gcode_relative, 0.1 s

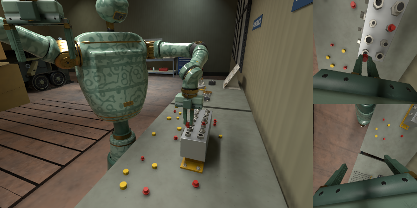R 382 -333 1383, 0 0 -100, 42 91 0, 110. L 478 113 1077, -1 -2 -100, 86 51 -2, 14. Base. Camera 901 -367 1395, -76 56 -34, 60 80 -4

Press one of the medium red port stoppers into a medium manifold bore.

T2 G91 G1 X1.7 Y-0.7 Z-5.4 A0.0 B0.0 C0.0 S0.0
